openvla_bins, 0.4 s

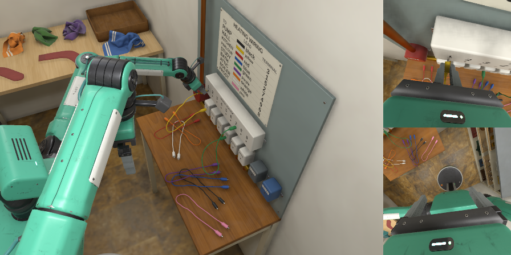R -144 48 732, 1 67 74, 16 73 -66, 110. L 55 -178 1518, 52 37 77, 42 68 -61, 14. Base. Camera 2110, -1 -67 -74

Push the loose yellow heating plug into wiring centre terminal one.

128 128 128 128 128 128 255 128 128 129 129 130 126 0 128 128 128
